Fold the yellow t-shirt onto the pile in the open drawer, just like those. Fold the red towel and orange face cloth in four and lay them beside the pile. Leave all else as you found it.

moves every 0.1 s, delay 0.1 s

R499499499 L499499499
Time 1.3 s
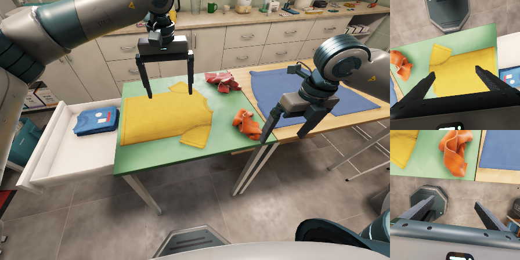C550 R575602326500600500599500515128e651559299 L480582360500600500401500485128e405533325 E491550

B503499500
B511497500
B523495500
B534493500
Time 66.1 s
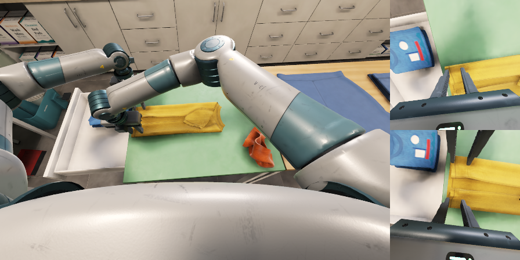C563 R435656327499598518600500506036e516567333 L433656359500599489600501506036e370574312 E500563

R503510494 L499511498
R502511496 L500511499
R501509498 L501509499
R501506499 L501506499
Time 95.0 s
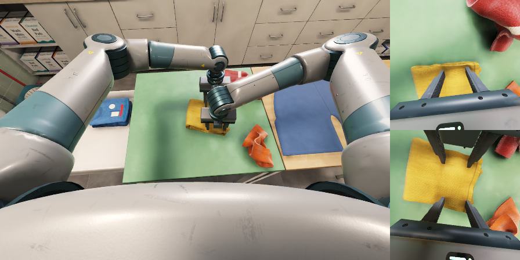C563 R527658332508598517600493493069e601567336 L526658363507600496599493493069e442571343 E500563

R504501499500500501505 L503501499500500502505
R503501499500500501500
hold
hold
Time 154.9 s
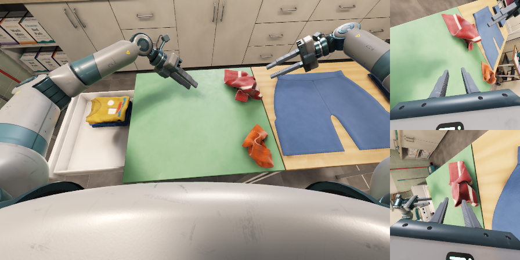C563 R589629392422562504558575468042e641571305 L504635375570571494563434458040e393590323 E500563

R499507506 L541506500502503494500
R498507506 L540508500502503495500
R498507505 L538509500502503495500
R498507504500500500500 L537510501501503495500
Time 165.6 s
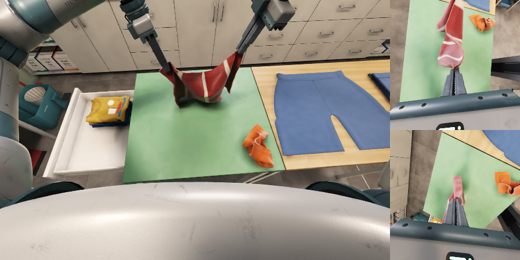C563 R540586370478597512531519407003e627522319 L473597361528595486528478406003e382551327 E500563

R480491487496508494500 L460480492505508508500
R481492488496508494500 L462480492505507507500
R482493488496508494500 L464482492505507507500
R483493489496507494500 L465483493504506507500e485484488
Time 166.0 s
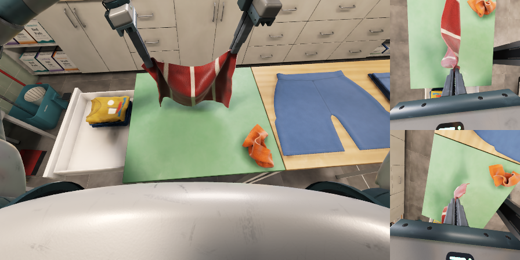C563 R533583366486599509523512403003e618517324 L460590359518598490521486403003e376546323 E500563

R483494489496507495500 L467485493504506507500
R485495490497506495500 L469486493504506507500
R486496491497506495500 L472487493504506506500e487485488
R487497491497506496500 L474489493504505505500e486481486
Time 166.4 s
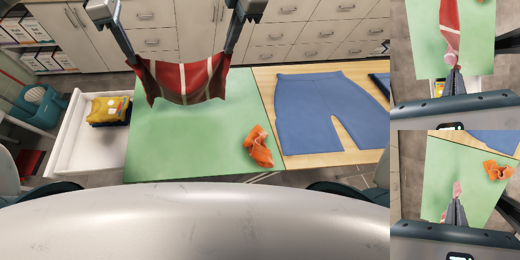C563 R528582363492600505516507402003e610513327 L449586357510599494515492401003e371541318 E500563

R487497492497505496500 L477490494503505505500e489481488
R488498492497505497500 L479491494503504505500
R490498493498504497500 L482492495503504504500
R492498494498504497500 L483493495502503504500e492490491
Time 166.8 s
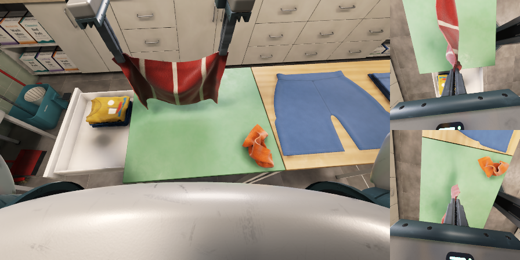C563 R523581361497600502511503401003e604511330 L441583355504600497510497401003e367536314 E500563

R493499495498503497500 L485494496502503503500e493488491
R494499495499503498500 L488494496502503503500e494487492
R496499496 L492496497
hold
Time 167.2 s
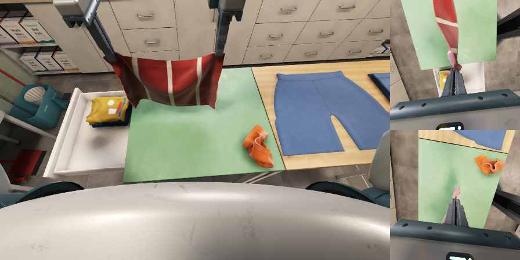C563 R521581360500600500507500400003e601510331 L436581354501600499507499400003e365532311 E500563

hold
hold
hold
hold
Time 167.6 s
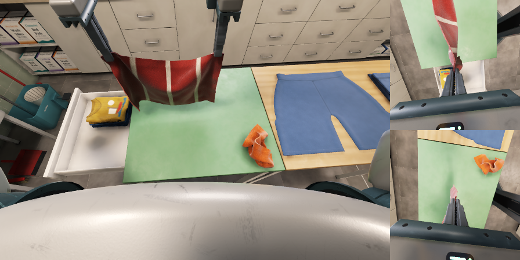C563 R520581360500600501507501400003e600510331 L435581354500600499507499400003e365532311 E500563

R502500499 L502499498
L503499498
R503500499
hold
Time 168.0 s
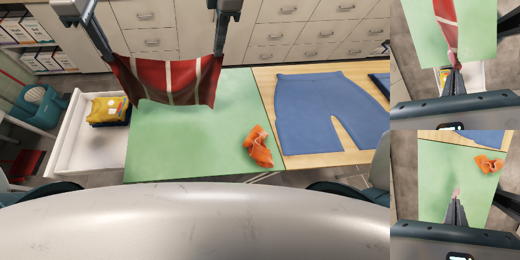C563 R520581360500600501507501400003e601510331 L435581354500600500507500400003e365532311 E500563

L502498499
hold
hold
hold
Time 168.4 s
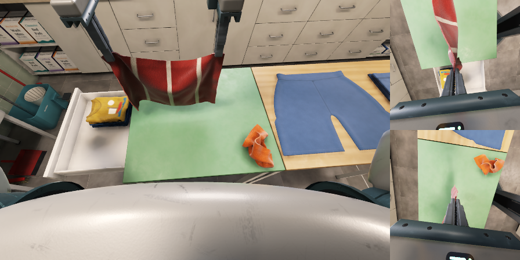C563 R521581360500600501507501400003e601510331 L436581354500600499507499400003e365532311 E500563

hold
hold
hold
hold
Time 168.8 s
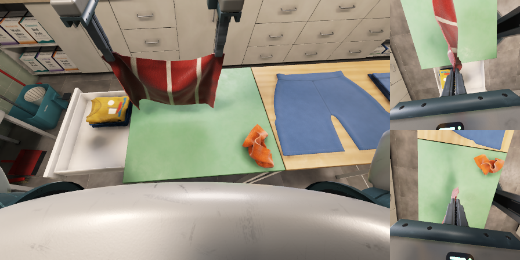C563 R521581360500600501507501400003e601510331 L436581354500600499507499400003e365532311 E500563

hold
hold
hold
hold
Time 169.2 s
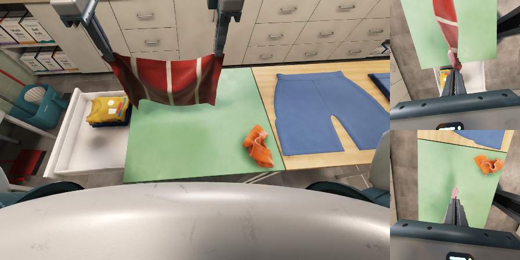C563 R521581360500600501507501400003e601510331 L436581354500600499507499400003e365532311 E500563

hold
hold
hold
hold
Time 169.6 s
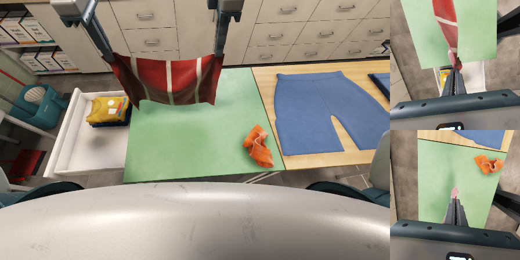C563 R521581360500600501507501400003e601510331 L436581354500600499507499400003e365532311 E500563

hold
hold
hold
hold
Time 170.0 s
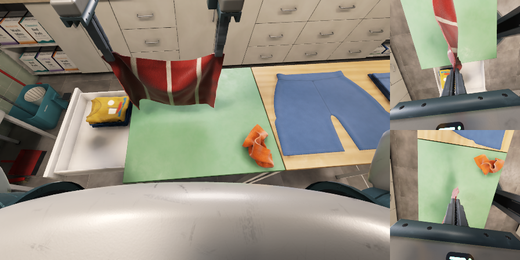C563 R521581360500600501507501400003e601510331 L436581354500600499507499400003e365532311 E500563

hold
hold
hold
hold
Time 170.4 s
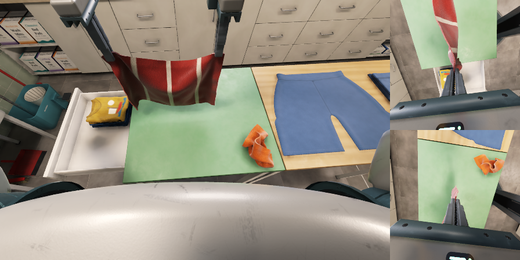C563 R521581360500600501507501400003e601510331 L436581354500600499507499400003e365532311 E500563

hold
hold
hold
hold
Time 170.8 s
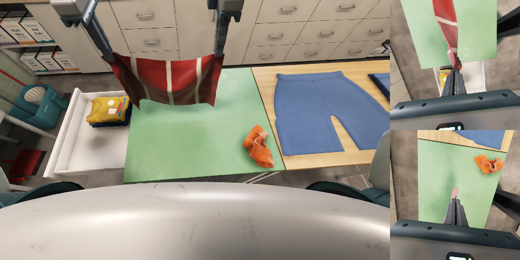C563 R521581360500600501507501400003e601510331 L436581354500600499507499400003e365532311 E500563

hold
hold
hold
hold
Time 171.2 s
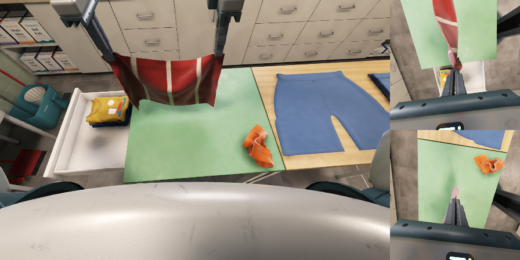C563 R521581360500600501507501400003e601510331 L436581354500600499507499400003e365532311 E500563

hold
hold
hold
hold
hold
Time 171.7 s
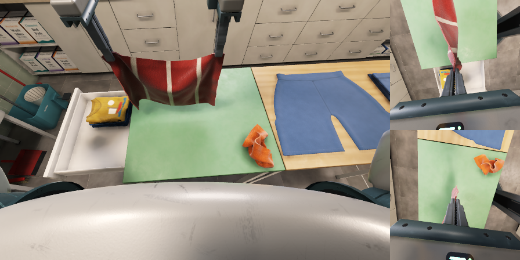C563 R521581360500600501507501400003e601510331 L436581354500600499507499400003e365532311 E500563

hold
hold
hold
R499499492 L498499492
R498499485 L496499485
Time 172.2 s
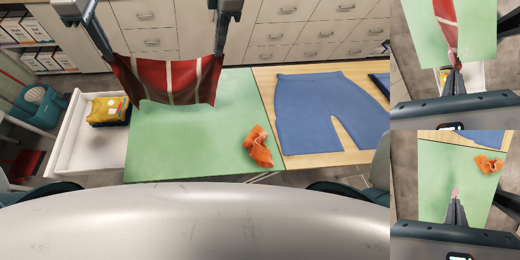C563 R521581360500600501507501400003e601510331 L436581354500600499507499400003e365532311 E500563

R497499479 L493499479
R496499477 L493499476
R496499476499500500500e498495499 L492499476
R496500476 L492500476
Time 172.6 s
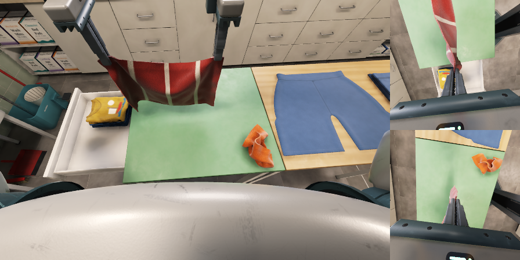C563 R519581354500600501507501400003e601508330 L434581348501600500507500400003e361533307 E500563

R497500476 L491500477
R497501476 L492500476
R496500477 L491500476
R496500477 L492500476
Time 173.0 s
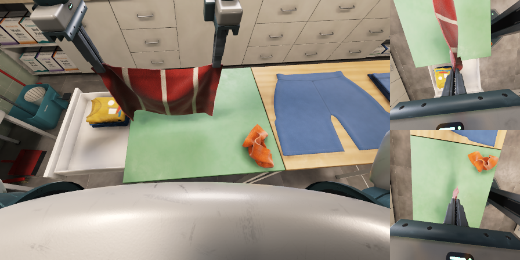C563 R518582346501600500507500400003e601507330 L430582341501600500507500400003e357534302 E500563

R496501478 L491500478
R496501479 L491501479
R496502480 L491501480
R496502481 L492502481
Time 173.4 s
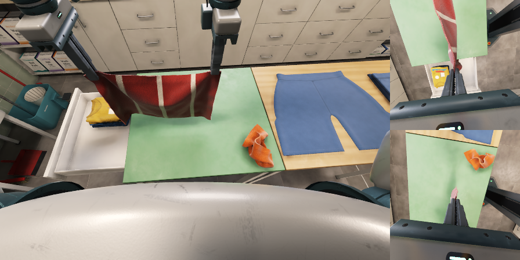C563 R516582340500600500507500400003e600506330 L427582334501600500507500400003e353535296 E500563

R497502483 L493502483
R497502485 L493502485
R497502487 L494502487
R497503489 L495503489
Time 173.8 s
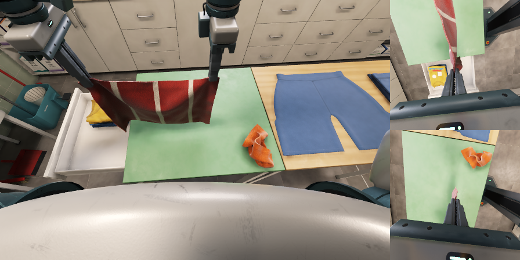C563 R515583334501600500507500400003e599505330 L424583328501600500507500400003e350536292 E500563

R498504491 L496503491
R498504494499500500500 L496504493
R499505497498501500500e497502502 L497505497e499500496
R499506500 L499506500499500501500
